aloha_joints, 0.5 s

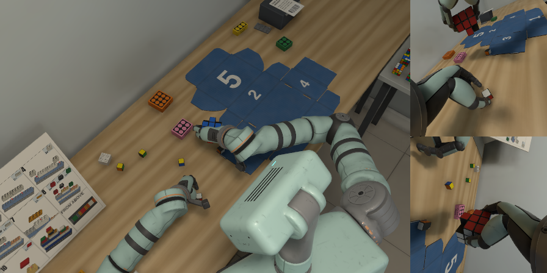R joints 66 45 -52 123 53 -104 43, 544 -101 139, 56 -43 -71, 61 79 0, 50, tips 13 11 104, 20 74 105, 6 74 105. L joints 45 38 -46 123 60 -86 82, 432 16 33, -14 -31 -94, -92 39 1, 18, tips 13 -18 104, 13 -61 105, 6 -37 62. Torso joints 184. Base. Camera -49 247 1185, 47 -26 -84, -49 -87 -1
[0.786, 0.658, -0.799, 2.155, 1.056, -1.496, 1.431, 0.22, 0.013, -0.018, 0.104, 0.013, -0.061, 0.105, 0.006, -0.037, 0.062, 1.144, 0.785, -0.911, 2.151, 0.923, -1.817, 0.755, 0.62, 0.013, 0.011, 0.104, 0.020, 0.074, 0.105, 0.006, 0.074, 0.105, 0.184, 0.000, 0.000, 0.000]

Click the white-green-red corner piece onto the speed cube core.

[0.746, 0.637, -0.818, 2.130, 0.987, -1.450, 1.407, 0.07, 0.013, -0.027, 0.104, 0.013, -0.051, 0.106, 0.006, -0.037, 0.061, 1.144, 0.785, -0.911, 2.151, 0.923, -1.817, 0.755, 0.43, 0.018, 0.056, 0.086, 0.018, 0.048, 0.101, 0.005, 0.050, 0.099, 0.184, 0.000, 0.000, 0.000]
